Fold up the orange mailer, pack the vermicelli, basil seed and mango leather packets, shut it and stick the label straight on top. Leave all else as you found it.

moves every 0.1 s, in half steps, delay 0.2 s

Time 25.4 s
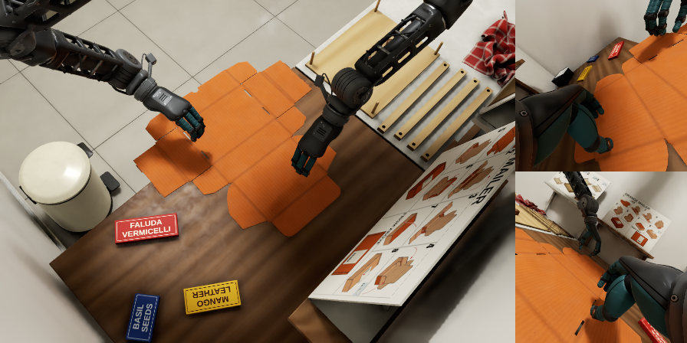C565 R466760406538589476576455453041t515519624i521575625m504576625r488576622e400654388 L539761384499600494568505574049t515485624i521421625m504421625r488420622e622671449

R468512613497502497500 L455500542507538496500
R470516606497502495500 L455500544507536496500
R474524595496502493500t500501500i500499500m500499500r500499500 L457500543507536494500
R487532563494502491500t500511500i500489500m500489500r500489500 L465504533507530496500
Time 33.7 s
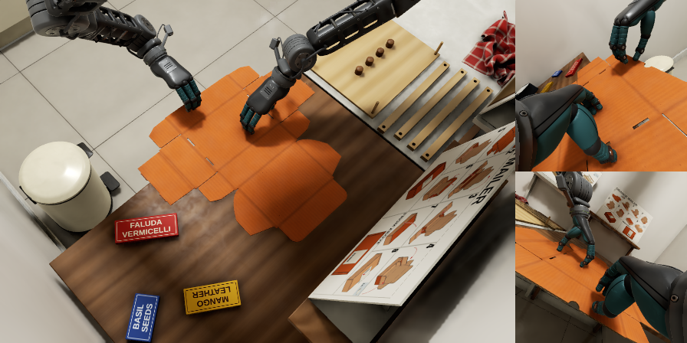C565 R466768427533588466561453436020t515529624i521564626m504564626r488565621e413666409 L512771419498600500574502567078t514502624i521408625m503411624r488406622e606681464

Lt502496501m502492502
R496498501 Lt502495501i499498500m502491502
R494496501 Lm502490502
Lt502494501m502489502
Lm502489502
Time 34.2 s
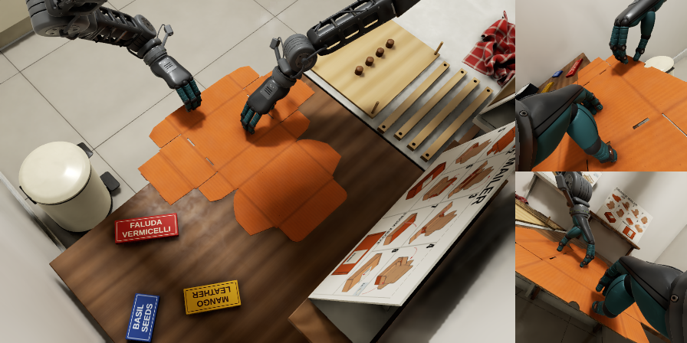C565 R465768427533588466561453436020t515529624i521564626m504564626r488565621e413666409 L512771419498600499574502567078t514502624i521407626m504410624r488406622e606681464

Li499498499m502488502
Lt502494501m502488502
R493496506498496499500t500489500i500511500m500511500r500511500 L507516502t501487500i500508499m501508502r500511500
R481490517495486495500 L512480497501504498500i500512500m500510501r500512500e522492480
R473488525494480493500 L519460477503512497500t500488500i501513500r500512500
R477492522494478491500 L532462447503524495500t500496500i500505500m499501499r500505500
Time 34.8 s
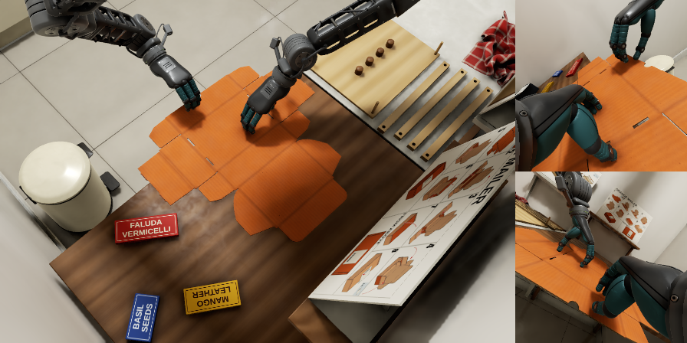C565 R464767428534588466562452438030t515525624i521569626m504569626r488570622e412666408 L512771419499600499574501567070t515495625i521410625m505410625r488412622e608681463

R483508516491480490500 L543482424503534495500t500482498i500511499m500503499
R490530509491482488500 L548494416505538495500t500498500i500502500m500502500r500501500
R502540501491484488500t500506500i500494500m500494500r500489500 L546502425505532497500t500488498i500509499m500508499
R514540488494488491500t500511500 L534514446503522497500t500507501i500497501m500501501
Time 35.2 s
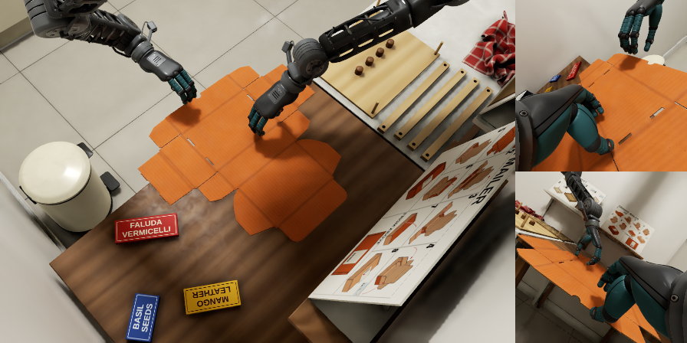C565 R460767433545583467567445451041t515519624i521575626m504575626r488576621e416669410 L519765408502600501585498553045t515480624i521423625m504419625r488419622e617674442

R521530478497494495500t500505500i500494500m500494500r500495500 L516524473501512498500m500499500
R531516466t500504500i500494500m500494500r500497500 L504532491502506500500
R530498464t500503500i500494500m500494500r500495500 L501528498m500499500
R517482475500506500500t500501500i500494500m500494500r500495500 L501516498
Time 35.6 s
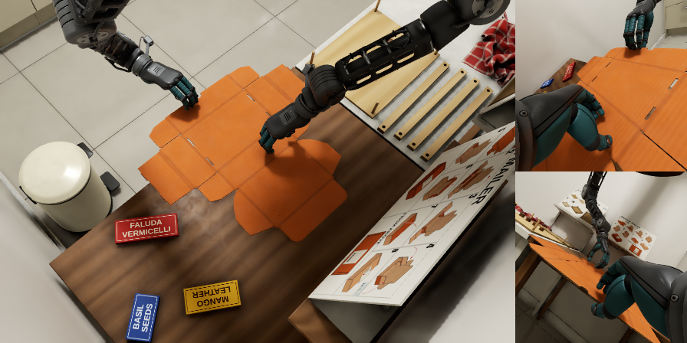C565 R464773430552579468567439458028t515526624i521569626m504569626r488567622e424674410 L525768399505600502591495540048t515484625i521422626m504421625r488420622e617670429

R501472494500510500500t500498500i500494500m500494500r500495500
R495468503500512500500t500498500i500494500m500500499r500495500 Li500497500
R492466502500510500500i500493500r500495500
R491464504498510500500i500493500m500503500r500495500 Li500497500
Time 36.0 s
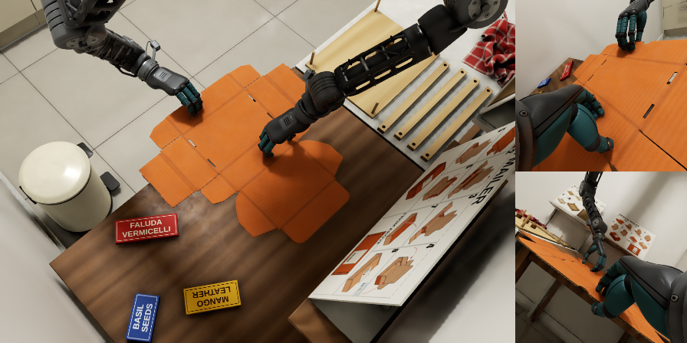C565 R466769426550579465564439454021t515525625i521560626m504561626r488560622e418671407 L525770398504600502592496540049t515486625i521423625m504421625r488420622e616670429

R492470502498510499500i500493500r500495500 L500506502i500497500
R497484503t500507499i500496499m500499500r500497500
R500496500500502500500t501520495i499491495m501495498 Li500496501m500499501
Rt503531490i499487493m501492497
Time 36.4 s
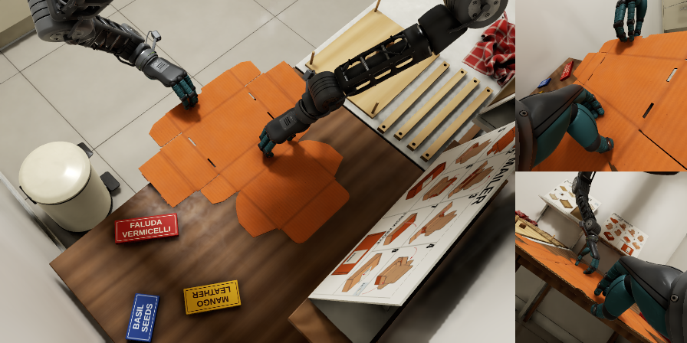C565 R465763426548579461561438451020t515524625i521553626m504564625r487555622e414668408 L525770398504600502592496540049t515486625i521422625m504421625r488420622e616670429

Rt503530488i499487493m501492497 Li500495501
Ri498484492m500493498r500499500
R502500501t502524490i497481491r500497500 Li500494500m500498501
hold
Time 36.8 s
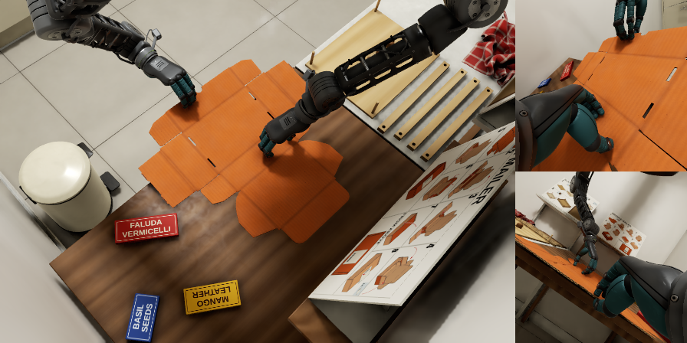C565 R464763426548579461561438451004t516535623i524551624m505555622r488554622e414667408 L525770398503600502592496540048t515486625i521423625m504421625r488420622e616670429

Li500493500
R505490497503502503500e488494484
R516462488509510510500
R523436478516516517500
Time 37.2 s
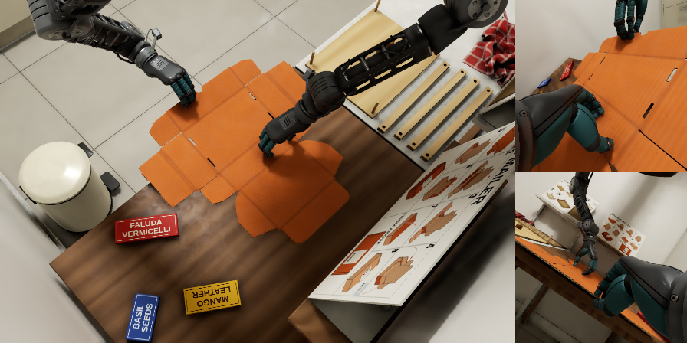C565 R465763426548579461561438451002t515535623i520551625m504552622r488551622e413667407 L525770398503600502592496540050t515486625i521420625m504421625r488420622e616670429

R533420467520514522500
R541412459522508523500 Li500497501m500497501
R553410446525504525500
R561414436527502526500t505527489i499481492m500497500r500498500e460442429
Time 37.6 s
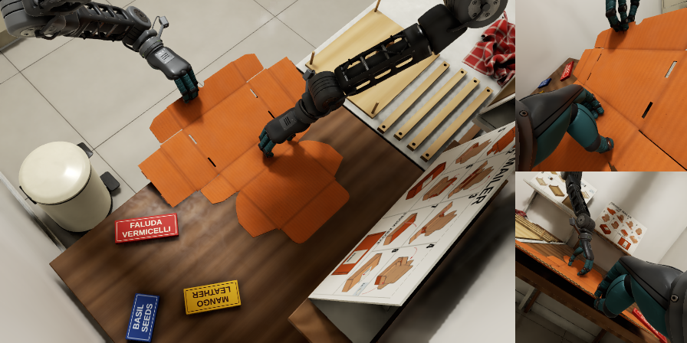C565 R469750423534588467563452439001t514535623i520549624m504552622r488551622e400655398 L525770398503600502592496540050t515486625i521420625m504422625r488420622e617670429

R569422428527500526500 Li501497500
R574434422525498527500
R579446419527498526500t505529488i499484492
R581460417527500528500
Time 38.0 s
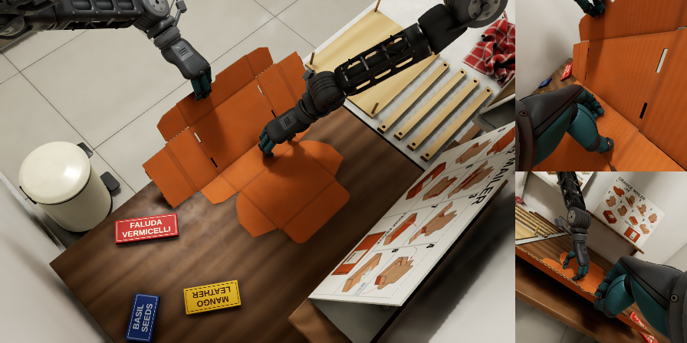C565 R481732409514598487569481430000t514533624i520545624m504550622r488549622e394644386 L525770398503600502592496540050t515486625i520421625m504421625r488420622e617670429

R585476411527500526500 Lm501496500
R585490411525498527500
R564498435519496518500 Li501497500
R530506470
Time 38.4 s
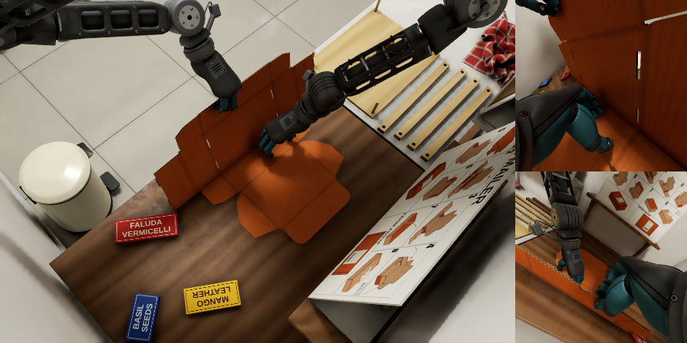C565 R497724393494600506570508429000t514534623i520545624m504549622r488549622e398651380 L525770398503600502592496540050t515486625i521420625m504420625r488420622e616670429

R503510497503500503500 Li501498500
Lm499499501
hold
hold
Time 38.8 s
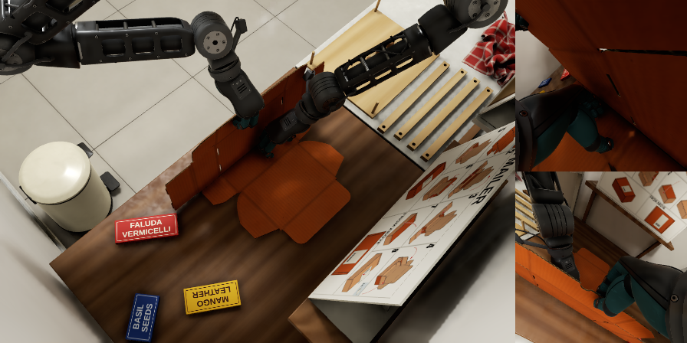C565 R501724389490599511570514430000t514535623i520547624m504549622r488549622e401655379 L525770398504600502592496540051t515486625i521420625m505419625r488420622e616670429

Lm500499501
hold
Li500499501
hold
Lm500499502
Lm500499501
hold
R475514525492498494500 Lm500499501
R444518557481500482500
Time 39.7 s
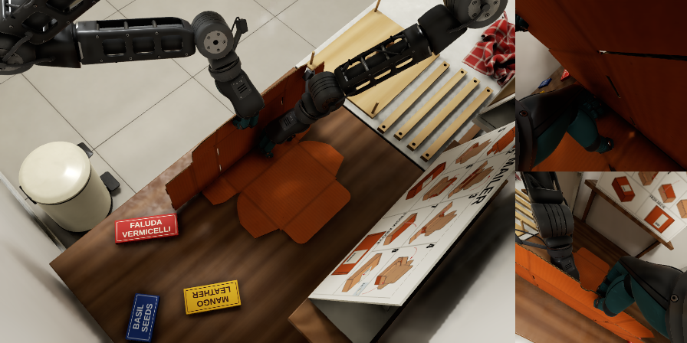C565 R501724389491599510570513430000t514535623i520547624m504549622r488549622e401655379 L525770398503600502592496540050t515486625i521421626m504420626r488420622e616670429

R419530583474500478500
R415542591472498476500t504529487i499484492 Li500499499
R420554585473498474500 Lm500499500
R425566580475498473500e503508536
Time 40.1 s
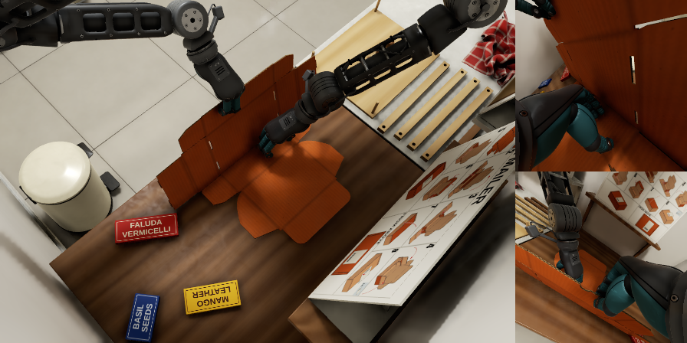C565 R486728404507599492570490430000t515535623i520547625m504549622r488549622e394644384 L524770398503600502592496540050t515486625i521420625m504421626r488420622e616670429

R432576574475498475500 L503492505i500501500
R440586568476500477500 L503470505t500501500i500499501m500498501r500499500e515486494
R447594562481500480500i498483491r501495498 L496454509500496500500t500513500i500487500m500486500r500487500
R455602552484498483500 L490452517498492500500t500514500r500486500
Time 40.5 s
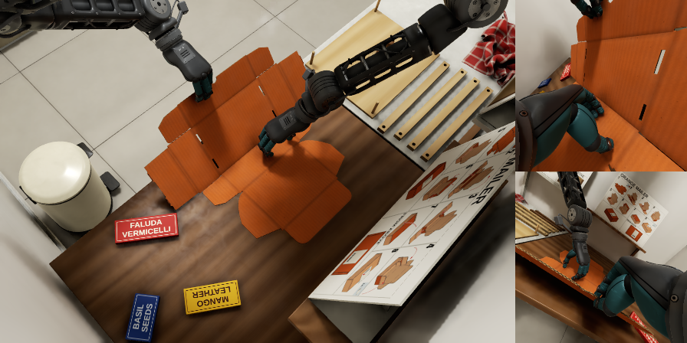C565 R474741417523595477567468433000t515535623i521548625m504550622r487550622e396649393 L525768399504600502592495540051t515486625i521420625m504420626r488420622e618669429

R462608540487498489500 L480460529499488502500m500490499
R471614532492500494500t503528488m500499499r500497498 L476464537499486504500
R480588519498500499500t501514495i498491496r500499499 L475468539497484505500
R490544509500500502500t499500500i499500500m500499500r501500500 L475472539497482503500
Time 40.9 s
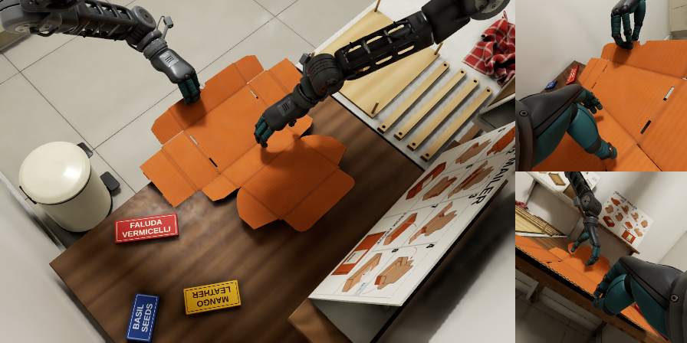C565 R467762425534588467562453438000t516534624i522549625m504550622r488549622e408662406 L521759404502600502588497547077t515499625i521407625m504407625r488406622e620671437

Rt500498500i500502500m500502500r500502500 L475488539499480502500
R498504499t500499499i501504500m500504500r500504500 L476510539499480502500
Rt500497499i501515500m500511501r500513500 L480526538498482500500
Ri500517499m500510502r500511500 L483536539498482500500e466522556
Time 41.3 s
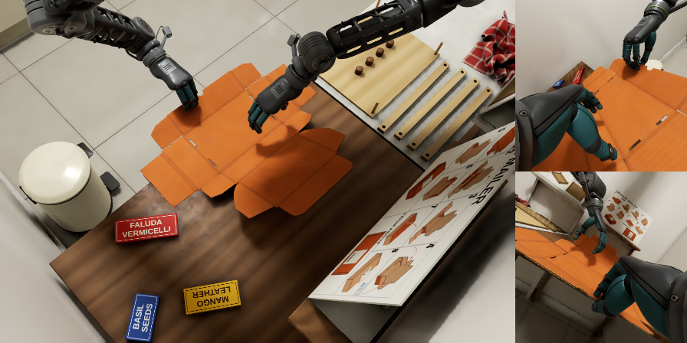C565 R466768426534588467562452438009t515528625i521552625m504552622r488551622e412665409 L516756411500600501581500558078t515500625i521407625m504407625r488406622e617675452

Ri500515499m500508503r500510500 L485540532500482500500
Rt500502500i499504500m500504502r500505500 L488542526500486500500
Ri500498501 L492542516500492500500
L496542507
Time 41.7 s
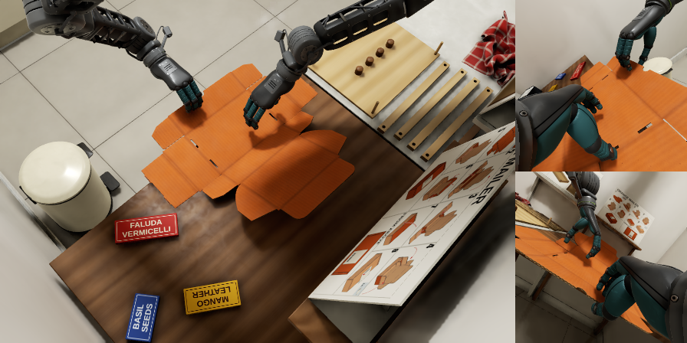C565 R466768426534588467563453438025t515526624i521568625m504563625r488563622e412665409 L513764418500600500574500568078t515500625i521407625m504407625r488406622e610679462

Rt500502500r500501500 L500542500
L500542498
L502536501
hold
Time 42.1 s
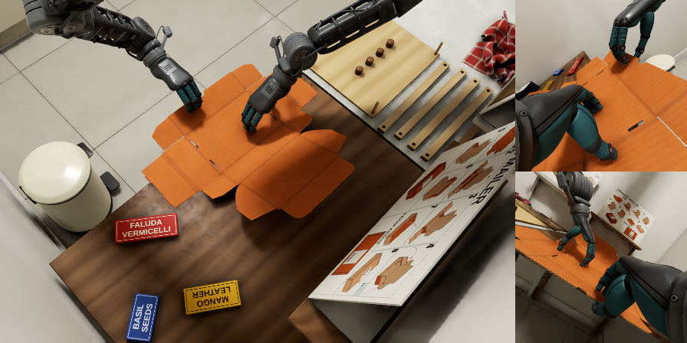C565 R466768426533588467563453438022t515527624i522565626m504564625r488565622e412665409 L512771418498600500573501569079t515503624i521407625m504410624r488406622e606681463

Rt500503500 Lt500495501m501495502
hold
Rt500502500i499501500m500503500r500502500 Lt501494501i500499501m501494503
R510500489t500498500i499504500m500506500r500505500 Lt501493501m501493503
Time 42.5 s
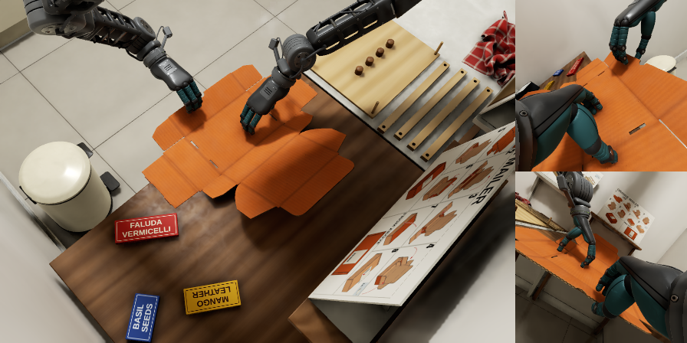C565 R466768426534588467563453438022t515527625i522565626m504564625r488565622e412665409 L512771418498600500573501569079t515503624i521408625m504410624r488406622e606681463

R524502473500498502500i500504500m500505500e496504476 Li500498501
R534486463505498505500t500499499 Lt501492500m501492502
R532460463511498510500 Lm501492502
R530450464516500517500 Lt501492500m501492502
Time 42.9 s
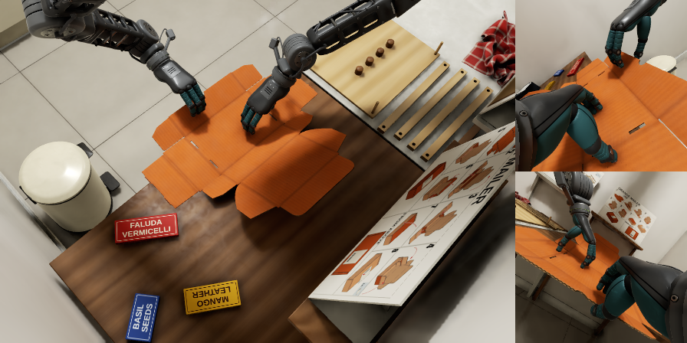C565 R470768422532589469564455438034t515520625i521569626m504569625r488570622e410665405 L512771419498600499573502569079t515502624i521407626m504409625r488406622e606681464

R537460456520500522500t501508499 Lt501492501i500499499m502492502
R543474450522500523500t501508499 Lt502492501m502492502
R554486442522498521500t501510499 Lt502492501m502492503
R559506438516498515500t501512499 Lt502491501i500501500m502491503
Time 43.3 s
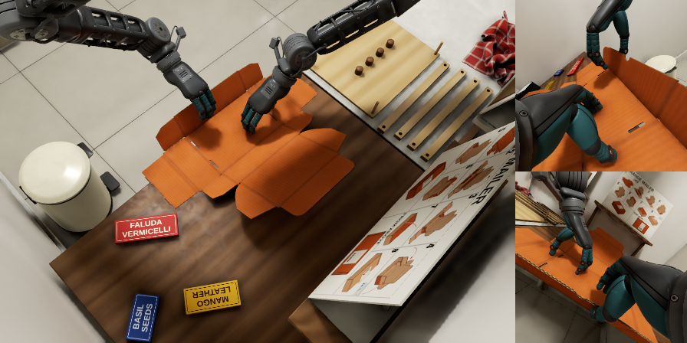C565 R476760416519597482569474433036t515518625i521569626m504569625r488570622e402657397 L512771419498600499572502569079t515502624i521406625m504408624r488406622e606681464

R557530439t501512499
R541532457t501512499 Lt501490501m502490502
R521518476t501511498 Lt501489501
Rt503514498 Lm502489502
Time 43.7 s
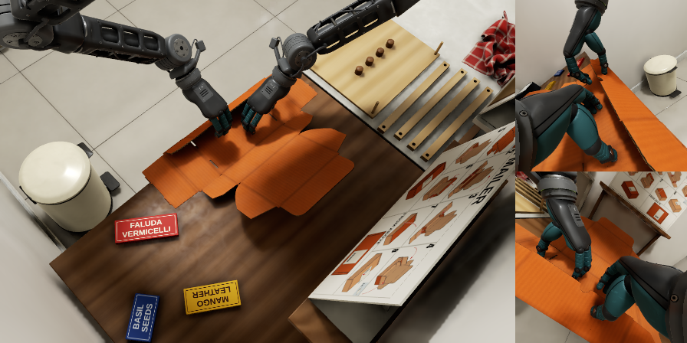C565 R486764406512599490571484432035t513519625i521569626m504569625r488570622e404659395 L512771419498600499572502569079t515502624i521407625m504408625r488406622e606681464

Rt504516498
Rt504517497 Lt502489502
Rt505518497 Lt502488502m502488503
Rt505519497
Rt505520496
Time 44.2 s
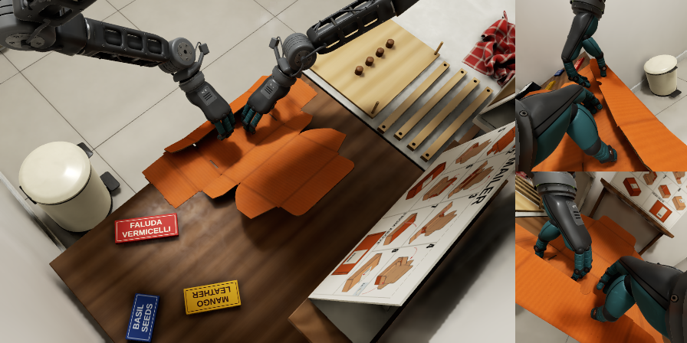C565 R486764406511599490571485431035t513519625i521569626m504569625r488570622e404660395 L512771419499600499572502569079t514501624i521407625m504408625r488406622e606681464

Rt506521496 Lt503488501m502487502
Lt503488501
Rt506522496
Rt507522495 Lt503487501m502487502
Rt507523495 Lm502486502
Rt507524495 Lm502486501
Rt507524495
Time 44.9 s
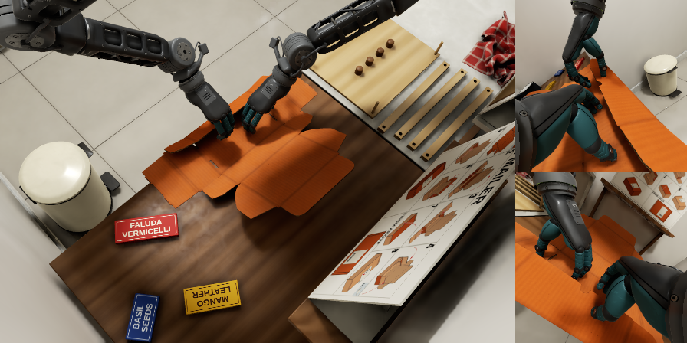C565 R486764407511599490571486432033t514521625i521569626m504569625r488570622e404659395 L512771419498600498572502569078t514500625i521407625m504407625r488406622e606681464

Lt503487500m503486501
Rt508525494
Lm503486501
hold
Rt508525493 Lt504487501
Rt508526493
Rt509526493
Rt509526493
R512506483
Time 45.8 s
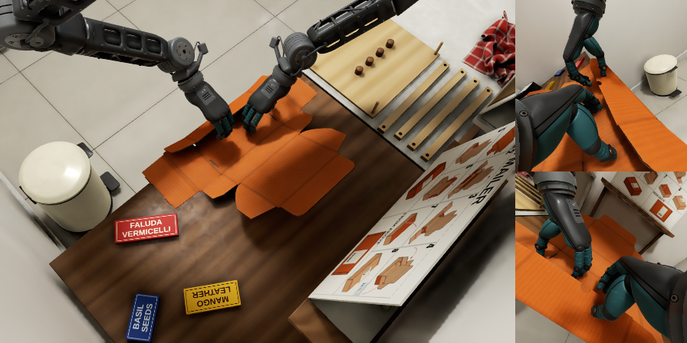C565 R485764407511599490572486432031t515523625i521569626m504569625r488570622e404659395 L512771419499600498572502569078t515500624i521407625m504407625r488406622e606681465

Rt509527493
hold
Lt504487502m503486501
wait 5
Lt503494501i500501500m501493501
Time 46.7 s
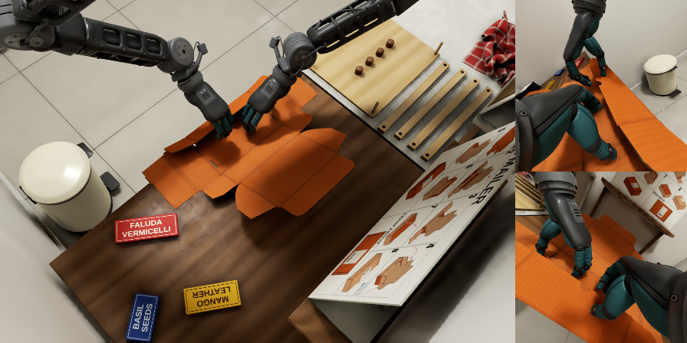C565 R485764407511599490572486432031t515523625i521569626m504569625r488570622e403659395 L512771419499600499572502569078t515500625i521407625m504407625r488406622e606681464

Lt501494500i500504500m500500501
Lt501490500i500506500m500502500
Lm501501501
Rt507525493 Lt501488501i500502501m501499501
Lt501490501i500501501
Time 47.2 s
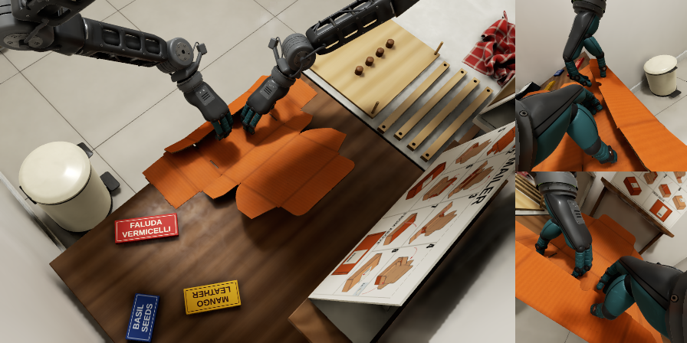C565 R485764406511599490572486432030t516524625i521569626m504569625r488570622e403659395 L512771418498600499572502569078t513503624i520409625m503410624r488406622e606681464

Lt501492501i500500501m501498501
Rt507525493 Lt502493501i501499500
Lm501498501
R505494497t506525493e501502496 Lt502494501
R485476516e491488496 Lm501497501
R464472538t504520493e484478502 Lt502495501i501499500
R446480556t501508497e484478510
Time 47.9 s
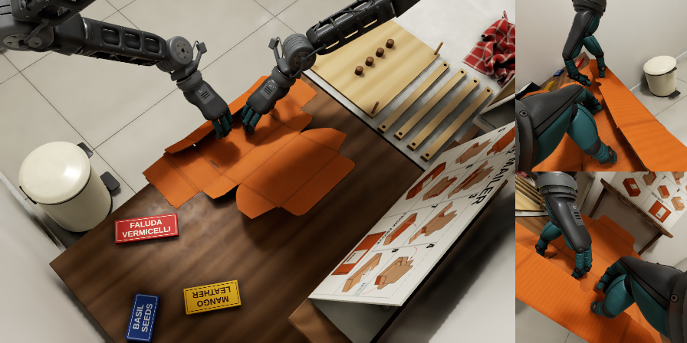C565 R483761408512599489571484432012t521543620i521569626m504569625r488570622e402658394 L512771418498600499573502569079t514503624i521409625m504409624r488406622e606681464

R449468554t499498500 Li500499500
R467438533t497492503
R483438514t496487504
R493468506t495483505
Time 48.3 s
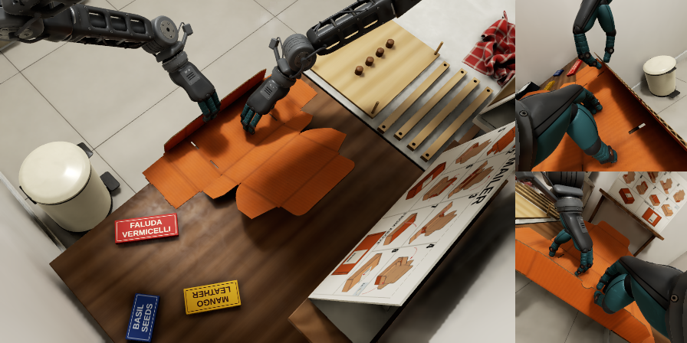C565 R475753417513599489571483432011t520543619i521569626m504569625r488570622e398652395 L512771418498600500573502569079t514503624i521409625m504409624r488406622e606681463

Rt496485503
Rt498490502
R498500500
hold
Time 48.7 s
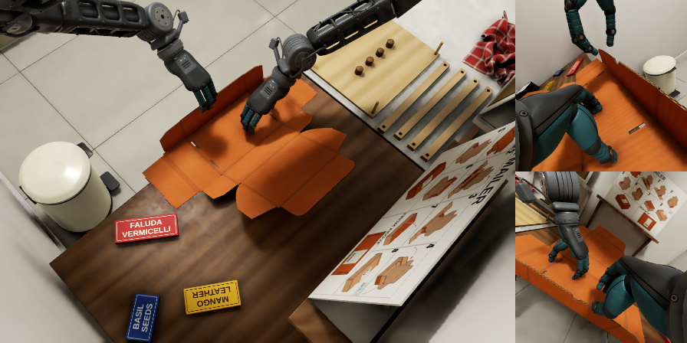C565 R475749418513599489571483432028t515526624i521569626m504569625r488570622e396649394 L512771418498600500573502569079t514503624i520409625m504409624r488406622e606681463

R495500497500498500500t500493500i500507500m500507500r500507500 L510522506t501496501i501498501
R488496484499484496500t500492500i500508500m500508500r500508500 L508488506503496495500t501499501i501495501m500494502r500497500
R479490472499468494500 L503458505503490497500t501506500i500491500m500490501r500492500e515492509
R475486463499460494500 L490450502506480499500t500510499i500490499m500489500r500489500
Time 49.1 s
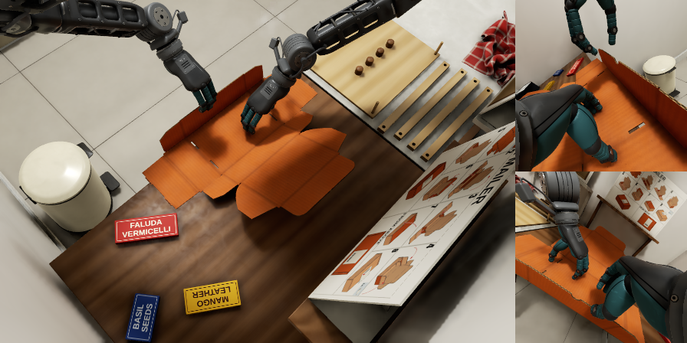C565 R474749417514598489574482435040t515520624i521574626m504575625r488575622e396649391 L513771419500600500572500569079t515501625i521406626m504406625r488406622e607681464

R475488463498460492500 L484468504510470498500t500508499i500492499
R473490465498460492500 L482484511512462497500
R473490465498462492500 L482486509512460497500
R475488463498462492500 L483486506510462498500
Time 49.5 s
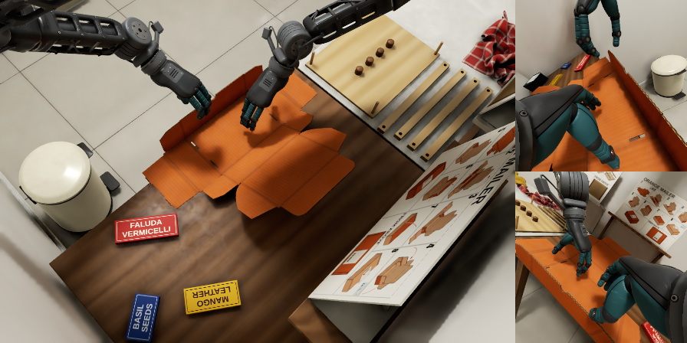C565 R468746409522597493589477461046t515517624i521577626m504577625r488578622e393641375 L510763421500600507554494584096t515511623i521397625m504395625r488395622e604682470

R475488465498460492500 L483488506510462498500
R475488465499460494500 L483488508510462498500e459506525
R475490465499460494500 L482488509512462497500e456506521
R475490463498462492500 L483488508512462497500e454506522
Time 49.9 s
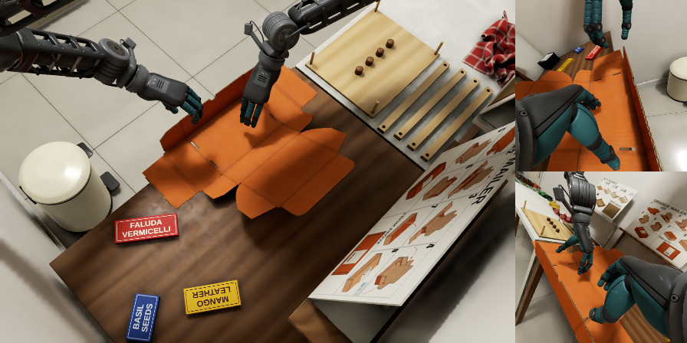C565 R464743402527596498595473485046t515517624i521577626m504577625r488578622e394633362 L507760422498599514532488594096t515511623i521397625m504395625r488395622e595683476

R476490463498462492500 L482488509512460497500e452506522
R480490462498462492500 L483488508510462498500
R486496458496462491500 L483488506510462498500
R497504453493464487500 L483488508512462497500
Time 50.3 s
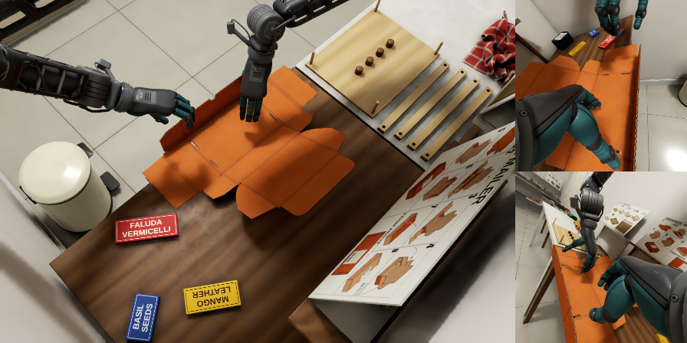C565 R459741395532595505594468511046t515517624i521577626m504577625r488578622e396625353 L503757424495598521505479598096t515511623i521397625m504395625r488395622e586684481

R508512449492466483500 L483488508512462497500
R519520442491468480500 L485488508511462495500
R526526438488468478500 L486490510509462496500
R530530437488470476500 L483498508510464498500
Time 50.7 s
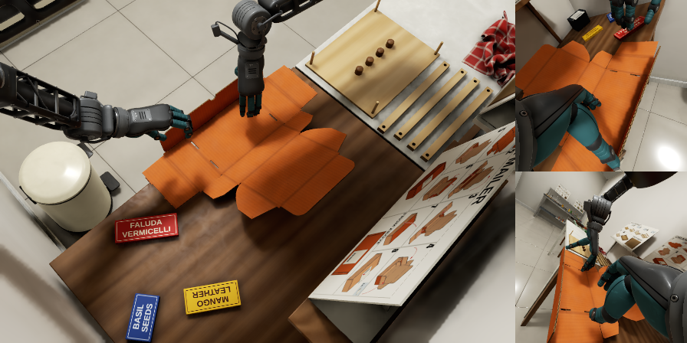C565 R460742384541591509584459536046t515517624i521577626m504577625r488578622e397625350 L500755426490596527478472593096t515511623i521397625m504395625r488395622e576684485

R532530437488470476500 L487514507510470498500e463500501
R532528437488470476500 L493544504506482499500e477504489
R531528435488470476500 L499566502502492500500e487506482
R532530437488470476500 L500562500
